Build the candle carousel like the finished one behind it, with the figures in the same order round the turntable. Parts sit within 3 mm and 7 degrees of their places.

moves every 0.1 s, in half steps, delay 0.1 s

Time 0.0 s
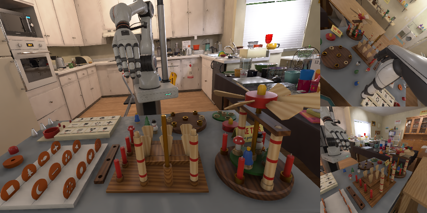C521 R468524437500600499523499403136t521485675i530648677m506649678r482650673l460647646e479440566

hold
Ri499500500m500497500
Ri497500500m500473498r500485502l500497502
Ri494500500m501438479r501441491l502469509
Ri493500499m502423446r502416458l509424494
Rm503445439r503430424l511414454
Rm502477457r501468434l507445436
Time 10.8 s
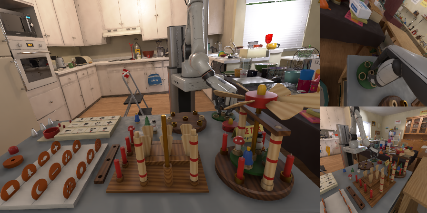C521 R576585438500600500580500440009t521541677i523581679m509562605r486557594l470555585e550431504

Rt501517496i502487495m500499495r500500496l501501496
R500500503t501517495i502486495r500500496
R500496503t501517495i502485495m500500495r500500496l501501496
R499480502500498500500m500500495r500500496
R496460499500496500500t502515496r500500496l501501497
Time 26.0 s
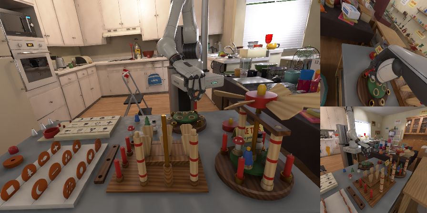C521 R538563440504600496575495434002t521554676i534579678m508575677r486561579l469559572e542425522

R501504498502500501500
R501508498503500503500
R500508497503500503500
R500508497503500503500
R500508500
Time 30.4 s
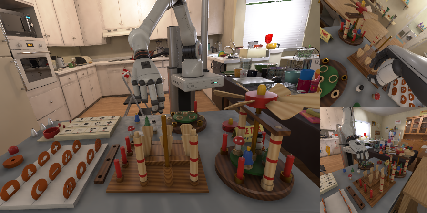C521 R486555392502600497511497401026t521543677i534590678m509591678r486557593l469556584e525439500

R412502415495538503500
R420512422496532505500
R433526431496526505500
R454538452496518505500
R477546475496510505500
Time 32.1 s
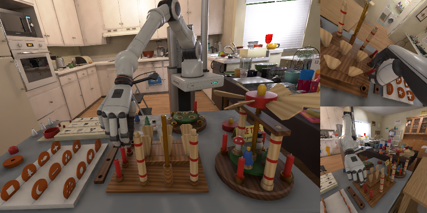C521 R465574371499600495481495402022t521545677i534588678m509588678r486557593l469556584e515459483

Rt500505500i500496500m500494500
Rt500504500i500496500m500494500
Rt500505500i500495500m500494500
Rt500505500i500495500m500494500
Rt500505500i500495500m500494500
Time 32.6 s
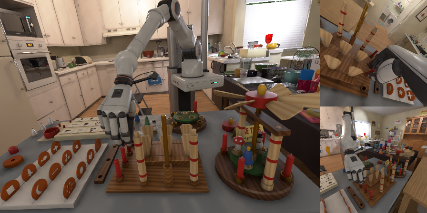C521 R465574371499600494481494402007t521552677i534582678m509579678r486557593l469556584e514458483

Rt500500499i500495500m500499499
Rt500504498i500499499m500498498
Rt501510497i499498499m500496498r500500497l501500498
Rt501514496i499498498m500494497r500500496l501501496
Rt501510498m500495498r500500496
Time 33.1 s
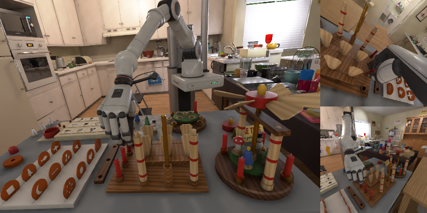C521 R465574371499600494481494402004t521554676i534580678m509577678r486557592l470556583e514458483

R502494501r500500496l501501496
R502478501i499495499r500500496l501501497
R502456501r500501496l501501497
R505428504500496500500r500501496l500501497
R508410507500492500500
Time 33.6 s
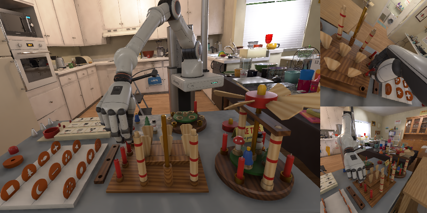C521 R465568371499600494481494402003t522554677i534580678m509577678r486558586l470558577e516455485

R516392512500488500500t501509497m499494497r499501496l500501497
R531386519500486500500t501511496i498495498r499501496l500501497
R549400529500484500500t501512496i498494498m500493497l500501497
R566424540501484498500r500502498
R586460551504482498500i499493497m500495497l500500499
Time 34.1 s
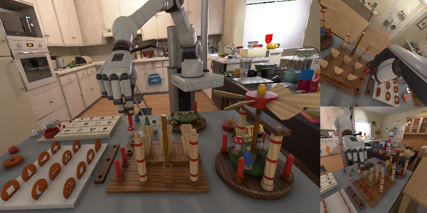C521 R473541376499600493493493400002t522555676i533580678m509576678r486559580l469559573e524441496

R600488559503480500500r500502499
R606514561501478498500
R612530564501478498500
R609542564503478497500
R609544564503478497500
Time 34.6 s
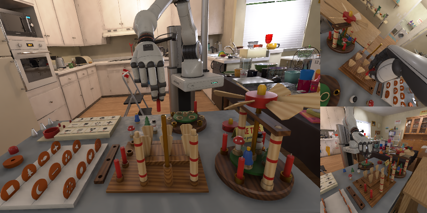C521 R500543391499600494512494401002t522555676i534580678m509576677r486561579l469559572e535431508

R608544562503478497500
R606544561501480498500
R600544559501482498500
R590542552501486498500
R568536541501490496500
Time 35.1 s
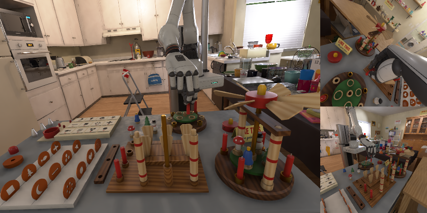C521 R528555406500600494529494405002t522555676i534580678m509576677r486561579l469559572e543427515

R549532529501494496500m500495499
R525528517
R509524508t500507497i499495498m500497499r499501499
R500516503t500507498
hold
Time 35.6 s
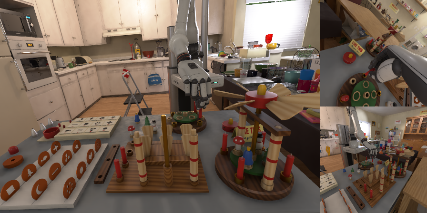C521 R538563412502600495533494406002t522554676i534579677m509576678r486561579l469559572e544428514

Ri498496499
hold
R502498501
hold
R500500500502500501500
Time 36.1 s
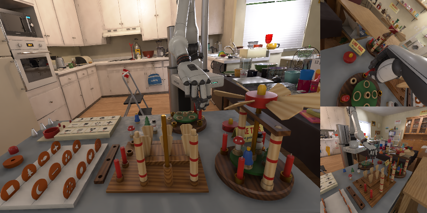C521 R538563412502600495533494406002t521554677i533580678m509576678r485561579l469559572e544428513

R498504499
R498506499502500501500t501509497i499494498
R500508500502500501500
R500508500502500501500
R499510502
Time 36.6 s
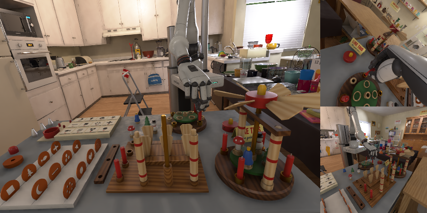C521 R537565411501600496533496406002t522555676i534580678m509577678r485561579l469559572e543428512

R499510502t501508498
R500510503
R502510501
R500510500
R499510502
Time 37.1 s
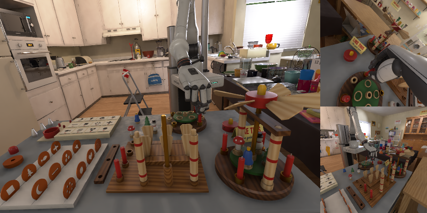C521 R537568411501600497533497406002t521555677i534580678m509576678r485561579l469559572e543429509

R500510503
R500512503t501510497
R502512501t501512496i498493498m500496498
R499512502
hold
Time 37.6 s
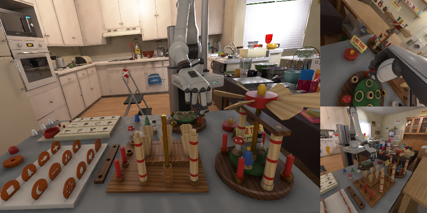C521 R537571411501600497533496406002t521555676i534580678m509576678r485561579l469559572e542430508

R500498500
R502498501
hold
hold
hold
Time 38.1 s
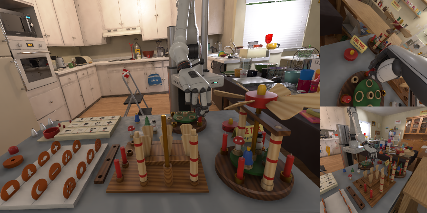C521 R537570411501600497533496406002t521555676i534580678m509577678r485561579l469559572e542430508

hold
R499500502t501509497i499494498
R499502502t500504499i500497499m500498499
Rt500499500i500501500m500501500
R500500503t500499500
Rt500498500i499502500m500502500
R502496501t500498500i499502500m500503500
R500480503t500496500i500505500m500506500r500500501l500500501
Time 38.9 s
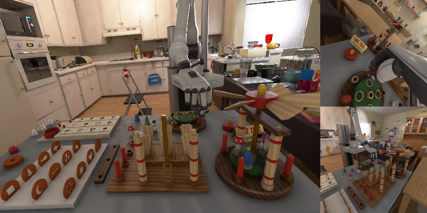C521 R537570411501600497533497406007t521552677i533583678m509578678r485561579l469559572e542430508

R499460502t500491500i500510499m500514500r500499502l500499502
R497446500i500508500r500497509l501497507
R493438496500502500500t500494500i500504500m500506500r500498506l501498505
R473440485500504500500r501496506l501498507
R451450468501508498500i500499500r500499507l501499506
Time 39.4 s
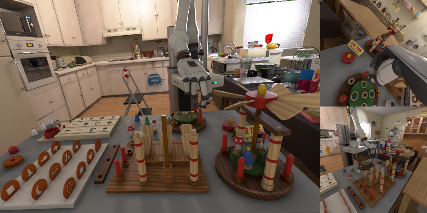C521 R535556410501600496531496405026t521543677i533591678m509591678r486558587l469557579e544427516

R429464448501514498500
R408474432500518500500
R402486427500518500500r500500502l501500501
R397494423499520502500
R399502424497524503500
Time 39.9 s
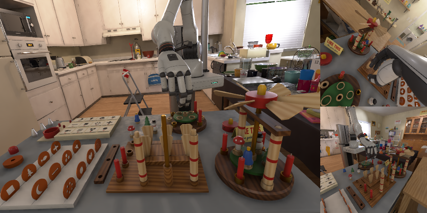C521 R510551392502600497516497401026t521543677i533590678m509590677r486557594l470556584e536432505

R399504424496524502500
R400504423496524502500
R402504424496524502500
R400508423496522505500
R402514424496520505500
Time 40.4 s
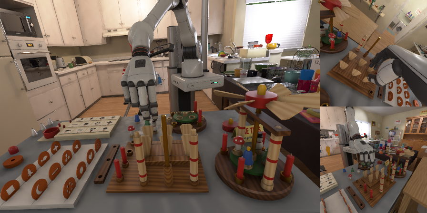C521 R483552371501600497494497400026t521543677i533590678m509590678r486557594l470556584e524446489

R409526428496518502500
R424536438496514502500
R448546457495510503500
R473550476495508503500
R489550488
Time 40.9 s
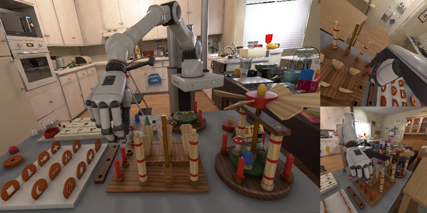C521 R464563357501600496482496402026t521543677i533590678m509590678r486557594l470556584e514465477

R500548494
R504544498
R503534500
R502518501
hold
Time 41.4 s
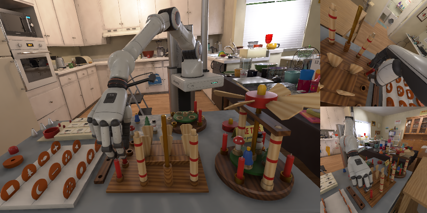C521 R464574356500600495481495402026t521543677i533590678m509590678r486557594l470556584e513470475

hold
R503498503
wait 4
R503498503t500505500i500495500m500496500
hold
Ri500495500m500496500
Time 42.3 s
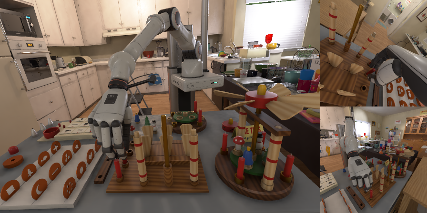C521 R464574356500600494481494402019t521546677i533587678m509587678r486557594l470556584e513470475

Rt500504500i500495500m500496500
R500496503t500504500i500495500m500496500
Rt500504500i500494500m500496500
Rt500504500i500494500m500496500
Rt500504500i500494500m500496500
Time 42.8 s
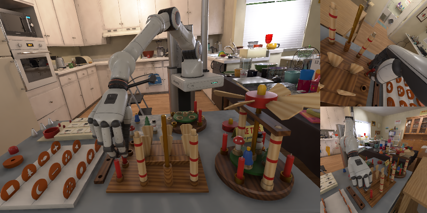C521 R464574356500600494481494402008t522552677i534579679m509581678r486557594l470556584e513470475

Rt500499500i500499499m500495500
Rt500499500i500500499m500495500
Rt500506498i499496499m500499499r500500499
Rt501512497i499494499m500499499r500500496l500500497
Rt501509498i499495499m500501499l501500496
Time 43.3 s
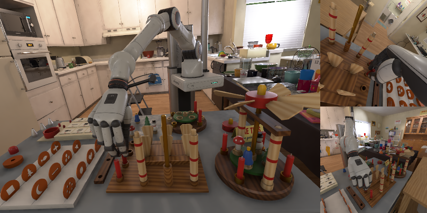C521 R464574356500600494481494402004t521553677i534577678m509579678r486557592l470556584e513470475

R502494501t501508498m499498499r500500496
R502478501t501508498i499495498m499496498r500500496l501501496
R503456503r500500496
R503430508500496500500t501509497i499494498r500501496l501501497
R507416517500492500500m500496498r500501496l500501497
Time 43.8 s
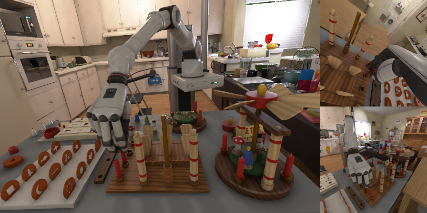C521 R464566357500600494483494402002t521554677i534576678m508579678r486557586l470557578e514466477

R518410534500490500500t502510497r500501496l500501497
R531416556500486500500t502511497m500495498r500501496l500501497
R544430581501482498500i498494498l500501497
R552452601503480500500r499502498
R558474612503478500500m500494497l500501498
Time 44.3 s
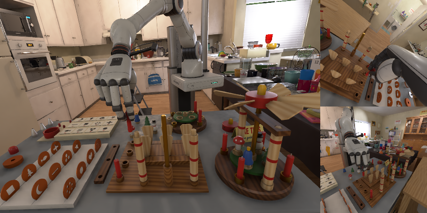C521 R473546373499600493496493400002t521554676i534576678m509579678r486558581l469559573e521445492

R560490614503476497500r499502499
R561500615503474497500
R561504615503474497500t502511496r500502499
R559506615504474498500
R560508614505474497500
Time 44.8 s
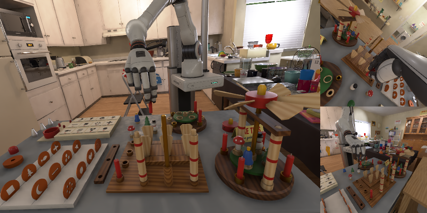C521 R489546404499600493519493402002t521554676i534576678m509579677r486561580l469559572e531431511

R561510615504476495500
R561514615504476495500
R557524611504480498500
R556536605504482498500
R544548581504486498500
